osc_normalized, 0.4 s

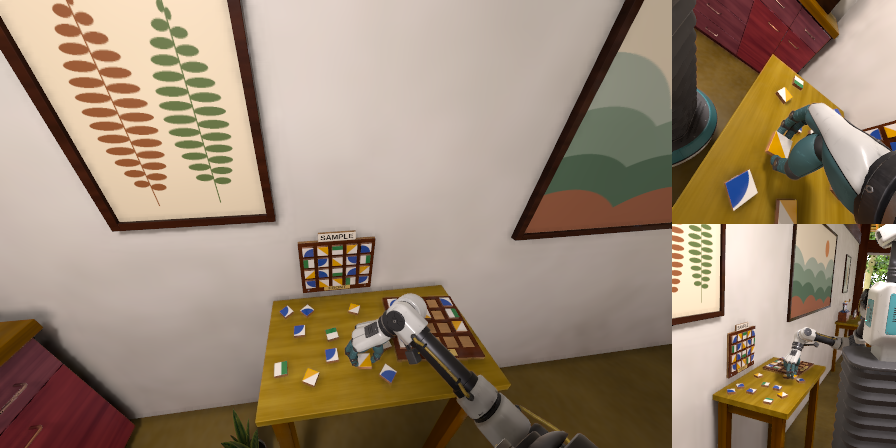R 358 -269 57, 0 0 -100, 40 92 0, 33, tips 15 23 124, 24 71 125, 6 71 125, -10 43 56, -22 42 51. Base. Camera 71 -43 730, 78 -37 -51, -43 -90 0

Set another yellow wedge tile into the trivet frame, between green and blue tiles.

[0.152, -0.506, 0.024, 0.000, 0.000, 0.000, 0.62, 0.000, 0.000, 0.000, 0.000, 0.000, 0.000, 0.000, 0.000, 0.000, 0.000, 0.000, 0.000, 0.000, 0.000, 0.000, 0.000, 0.000, 0.000]
